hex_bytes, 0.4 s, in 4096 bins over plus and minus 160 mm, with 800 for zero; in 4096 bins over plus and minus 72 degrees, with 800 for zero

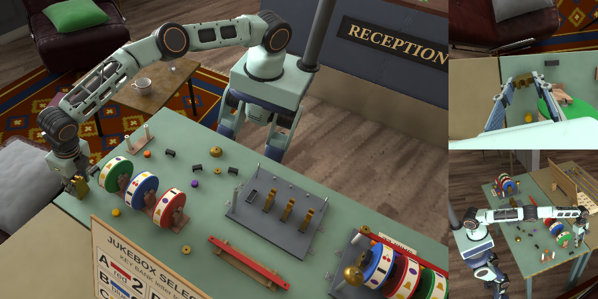R -410 793 516, -16 98 6, 35 0 94, 45. Base. Camera 855, 4 76 65, 100 -5 0

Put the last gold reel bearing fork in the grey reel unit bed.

8287FF70F800800800BDE800800800
